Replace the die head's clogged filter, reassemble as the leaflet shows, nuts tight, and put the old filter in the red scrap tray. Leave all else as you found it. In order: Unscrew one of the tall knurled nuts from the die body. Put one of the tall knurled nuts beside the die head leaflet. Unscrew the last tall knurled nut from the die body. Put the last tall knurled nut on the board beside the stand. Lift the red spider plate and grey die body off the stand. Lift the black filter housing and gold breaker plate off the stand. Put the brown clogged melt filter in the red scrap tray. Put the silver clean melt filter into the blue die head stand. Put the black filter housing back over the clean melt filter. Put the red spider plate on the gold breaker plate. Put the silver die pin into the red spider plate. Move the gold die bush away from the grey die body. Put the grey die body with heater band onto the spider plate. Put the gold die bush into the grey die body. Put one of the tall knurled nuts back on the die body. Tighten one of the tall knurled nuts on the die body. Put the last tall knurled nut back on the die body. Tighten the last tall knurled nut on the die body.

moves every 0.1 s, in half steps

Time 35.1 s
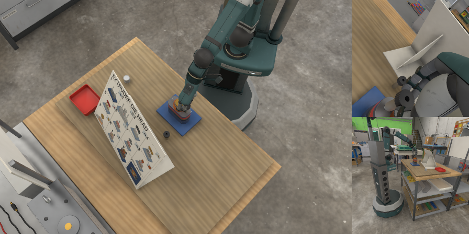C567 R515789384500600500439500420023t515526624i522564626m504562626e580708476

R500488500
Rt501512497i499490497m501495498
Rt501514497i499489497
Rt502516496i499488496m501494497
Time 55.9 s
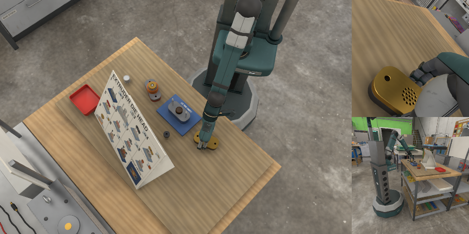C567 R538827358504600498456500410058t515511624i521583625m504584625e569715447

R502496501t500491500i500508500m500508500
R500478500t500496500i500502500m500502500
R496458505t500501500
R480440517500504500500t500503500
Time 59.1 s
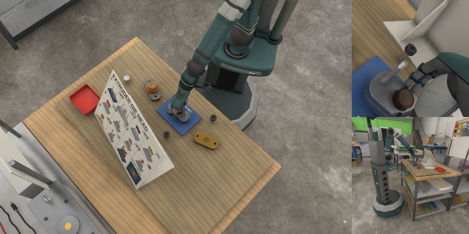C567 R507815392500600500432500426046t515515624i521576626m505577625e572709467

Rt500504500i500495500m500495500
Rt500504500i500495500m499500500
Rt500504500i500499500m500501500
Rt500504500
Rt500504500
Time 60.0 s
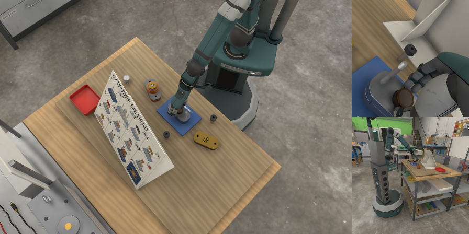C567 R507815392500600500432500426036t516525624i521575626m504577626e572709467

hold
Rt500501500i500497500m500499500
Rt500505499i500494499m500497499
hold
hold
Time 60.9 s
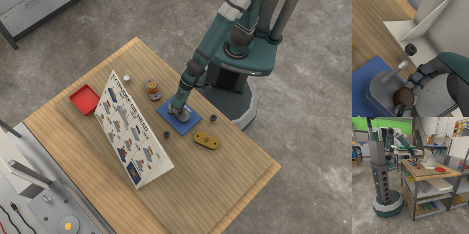C567 R507815392500600500432500426028t515528624i521570625m505571625e572709467

Rt501510498i499494499m500499500
R498496499t501511498i500493499m500498500
R498482499t502513497i500492499
R498462499t502514496i500491498m500497499
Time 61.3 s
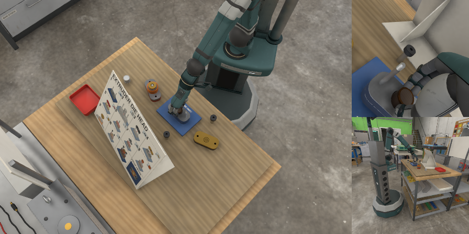C567 R507813392500600501432501426026t515529624i521570625m505570625e572709468

R498442499t502515496i500489497m500497499
R497428500500502500500t502516496i499487497m500497499
R496412502t502516495
R493398505498504499500t502517495i499486497
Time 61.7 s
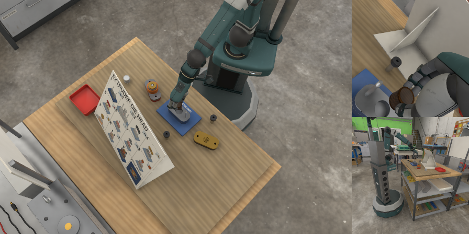C567 R507797392500600500432500427025t515530624i521571626m504569624e578708473

R489390506498506499500t502518494i499485496m500497499
R486392507498506499500
R479394509498510499500
R471396512497512497500
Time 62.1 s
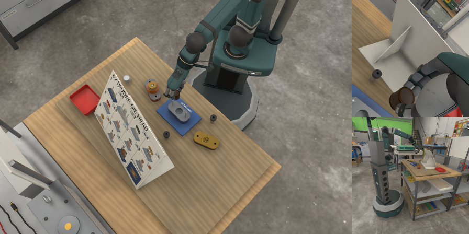C567 R503773394501600498427500432024t515530624i521571626m504569624e583708479

R461398514497516497500
R452404516497520495500
R437414517495524493500
R426422518494526495500
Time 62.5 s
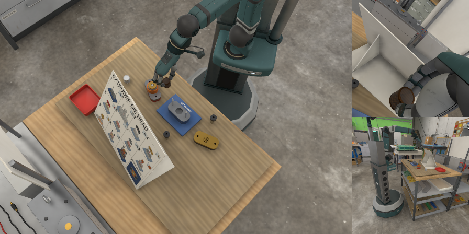C567 R492754396505600494417501444024t515530624i521571626m504569624e580708477

R412436519493528496500
R404452520493528496500
R396470519493530496500
R392486518491528495500
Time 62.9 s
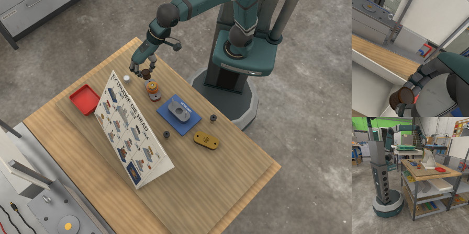C567 R472744400507599487407502462024t515530624i521571626m504569624e569709469

R388500520493528496500
R388512520493526496500
R391522519494524498500
R395530518493522499500
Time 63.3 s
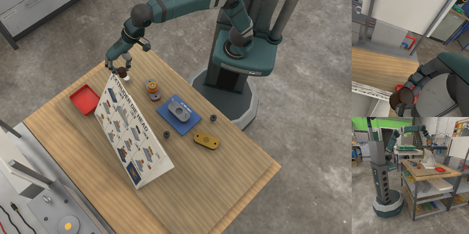C567 R449747403508598481402504480024t515530624i521571626m504569624e552715462

R398538518493520499500
R399544519493518499500
R402552519494518500500t503517495i500484496
R406558520494516500500
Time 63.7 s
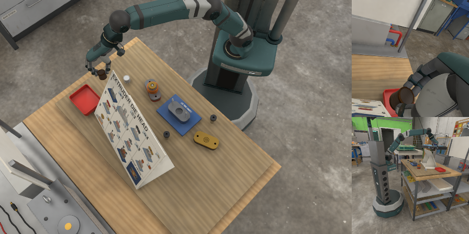C567 R429757406506597476400505493024t515530624i521570626m504569624e535725458

R412564519496516499500
R416570518496514499500
R422576517496512499500
R428580517496512502500
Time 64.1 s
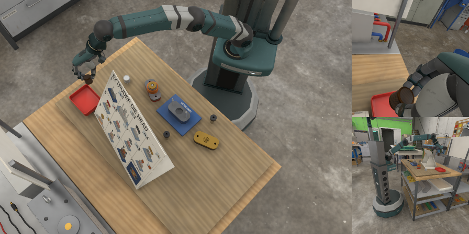C567 R411772409505596473400506503024t515530624i522570626m504569624e521739456

R435586518496510502500
R442590516497510500500
R450594512497508500500
R458598512497506500500
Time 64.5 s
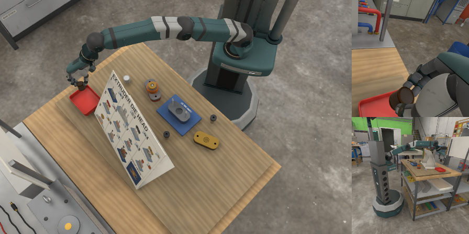C567 R399792412503595470401506509024t515530624i522570626m504569624e511752456

R471602509499504502500
R482600506499504502500
R490578502
R495554503t504517495m500498500
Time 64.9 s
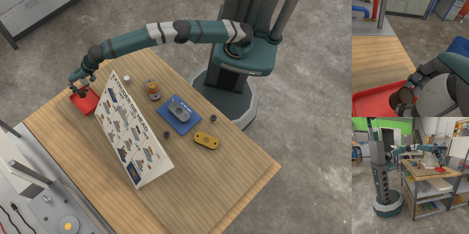C567 R396810413503595469401506511024t515530624i522570626m504568624e508758456

R497526503
R499506502
hold
hold
hold
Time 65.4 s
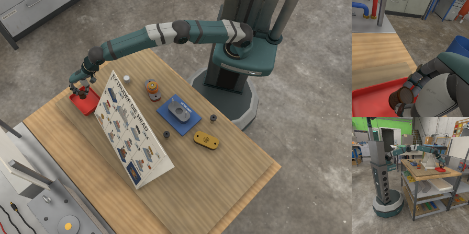C567 R395812413502595469401506511024t516530624i522570626m504568624e508758456

hold
hold
R501498498
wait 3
R504514495
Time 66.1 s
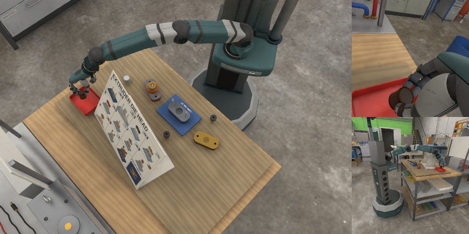C567 R396812413502595469401506511024t516530624i522570626m504568624e508758456

R507530492500500500500
R505538494
R501536498
R500528500
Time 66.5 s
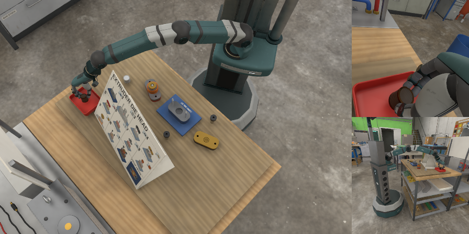C567 R396819412503595469401506511024t516530624i522570626m504568624e508759455

R500518500
R502510501
hold
hold
